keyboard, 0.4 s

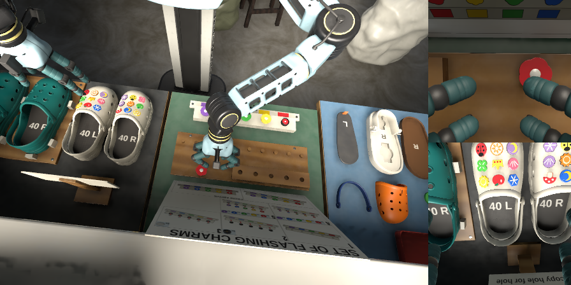R -353 470 328, 0 100 0, 99 0 -16, 112, tips 19 -66 131, 19 66 131, -19 66 131, -19 -66 131. L 44 663 178, -3 95 -32, -99 1 11, 33, tips 19 25 110, 19 -25 109, -19 -25 110, -19 25 109. Base. Camera 710, 6 93 35, 100 -6 0

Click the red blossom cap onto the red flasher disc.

R> a1 L> a27 f18 s21
